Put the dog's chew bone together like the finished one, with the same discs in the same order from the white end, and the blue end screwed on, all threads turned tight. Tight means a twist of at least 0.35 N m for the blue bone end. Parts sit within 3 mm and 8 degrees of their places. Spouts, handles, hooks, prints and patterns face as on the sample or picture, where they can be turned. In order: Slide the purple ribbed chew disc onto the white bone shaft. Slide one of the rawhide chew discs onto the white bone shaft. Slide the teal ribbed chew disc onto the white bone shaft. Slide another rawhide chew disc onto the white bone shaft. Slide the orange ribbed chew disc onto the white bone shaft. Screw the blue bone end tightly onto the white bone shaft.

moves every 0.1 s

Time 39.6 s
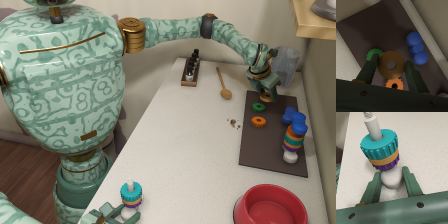C535 R475663368544542579587500451039e390626362 L594643477544586525550499414051e542596529

L452484454500526501500
L452485454500526501500
L451488453500526501500
L451489452500527501500
L450491452500527500500
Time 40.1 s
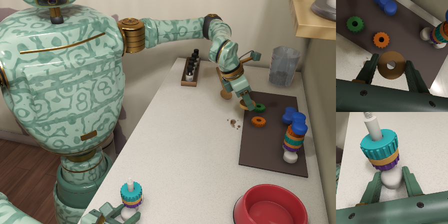C535 R475663368544542579587500451039e390626362 L567635451550587501501500400051e544595522

L449492452500527500500
L448494452500527501500
L448495452499527501500e506499463
L448495452499527501500e504498459
L448495452500528501500
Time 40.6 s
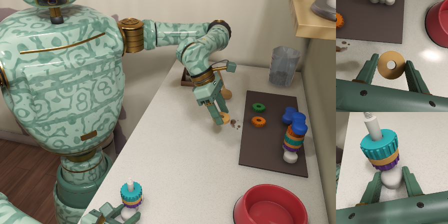C535 R475663368544542579587500451039e390626362 L541632426545586477454500411051e547594503

L447496452500528501500
L447496453499527501500
L446496453499527501500
L446495454499527500500
L446495454499527500500
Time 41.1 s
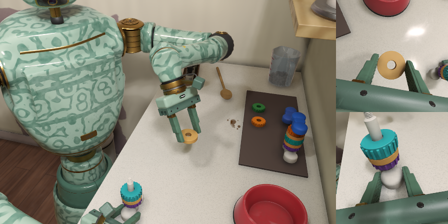C535 R475663368544542579587500451039e390626362 L513630402529587460418501443051e544596477

L446495454499528501500
L446496454499528501500
L446496455499527501500
L449498458499525501500
L455501463499522501500
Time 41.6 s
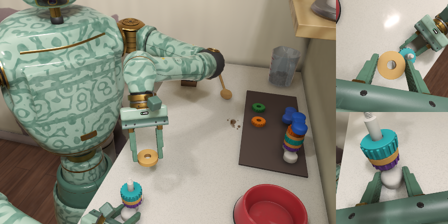C535 R475663368544542579587500451039e390626362 L486628379507587451401500487051e532601454

L469508475499516501500
L482514486499509500500e488520490
L492511495499504500500
hold
hold
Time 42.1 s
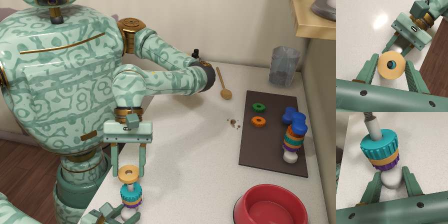C535 R475663368544542579587500451039e390626362 L477632372498587450400500503051e526607448

hold
L500505500
L501510500
L501513500
L500512500
L500513500
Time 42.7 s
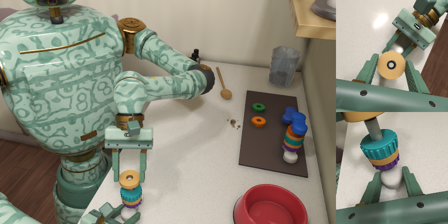C535 R475663368544542579587500451039e390626362 L477637371498587450400500503051e525611449

L500515501
L500515501
L499513501
hold
L500502501
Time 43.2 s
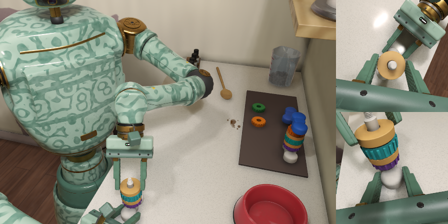C535 R475663368544542579587500451039e390626362 L477644371498587450400500503051e525615450

hold
hold
L499499500500500500516
hold
hold
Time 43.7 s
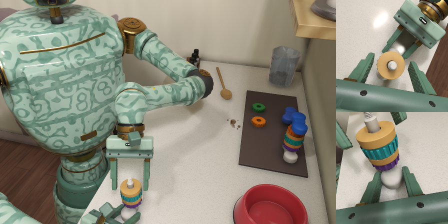C535 R475663368544542579587500451039e390626362 L477644371498587450400500503067e525615450

hold
L500498502
L500492510
L502484520
L508477532500498500500
L517475541500495500504
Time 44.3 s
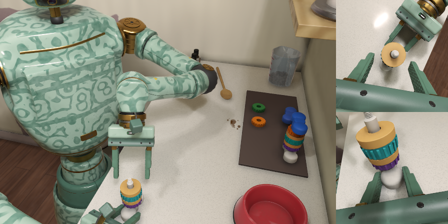C535 R475663368544542579587500451039e390626362 L479639379499587450400500502067e530611454

L532483544500490500500
L546494543500486500500
L553501542501484500500e524498553
L555503541501483500500
L555504541501483500500
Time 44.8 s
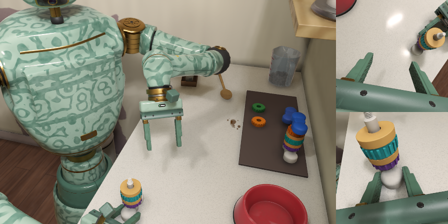C535 R475663368544542579587500451039e390626362 L501635401510586451402499479071e543607478

L555504541501483500500
L555505541501483500500
L555505541501483499500
L555506541501483499500
L554506541500483500500
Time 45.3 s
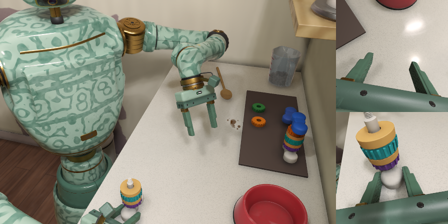C535 R475663368544542579587500451039e390626362 L530638421525587457413500450071e546604510

L554506540500483500500
L554507540500483499500
L553509541501483499500
L553509541501483500500
L553510541500484500500
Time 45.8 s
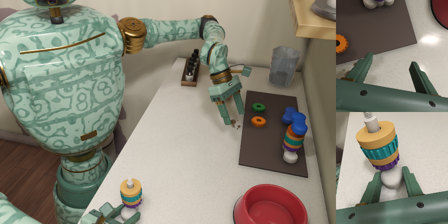C535 R475663368544542579587500451039e390626362 L559642442536587466433500426071e540598533

L552511540500484499500
L550513540500484499500
L547514537500484500500
L535516528500488500500
L521516517501493499500
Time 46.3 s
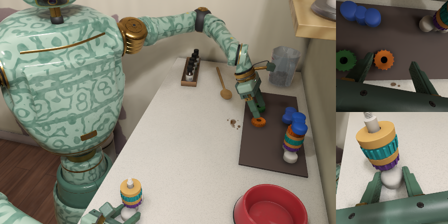C535 R475663368544542579587500451039e390626362 L584649461544587477455499411071e536594541

L508511508
L502504502
L500500500500500500500
hold
L499501500
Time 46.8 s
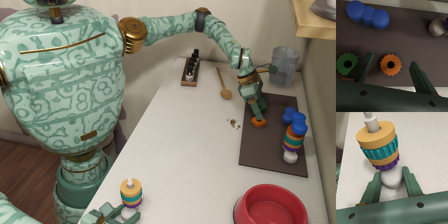C535 R475663368544542579587500451039e390626362 L587652463545587479457500410071e536594541

L498509500
L498518499
L498523498
L499521499
L499513500
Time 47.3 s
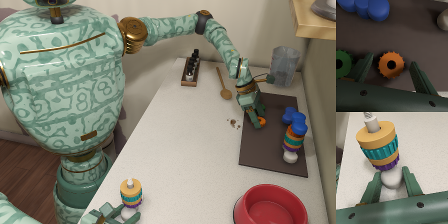C535 R475663368544542579587500451039e390626362 L586662463545587479457500410071e537596540

L499504500500500500474
hold
hold
hold
L499497500
L499487500
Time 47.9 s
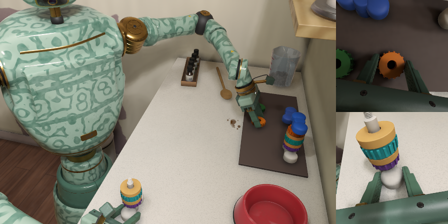C535 R475663368544542579587500451039e390626362 L586661462545587479457500410050e537596539

L497474497499501500500
L484465486500505500500
L470463474500509500500
L458469464500513500500
L452476458500515500500
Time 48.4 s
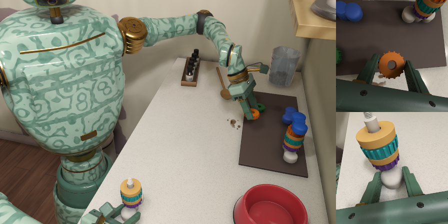C535 R475663368544542579587500451039e390626362 L572645451542587472444500417050e537595538

L449479456500516500500e513510474
L449481456500516500500e514510469
L448483456500516501500e514511462
L448485455500516501500e514510456
L447486455500516500500
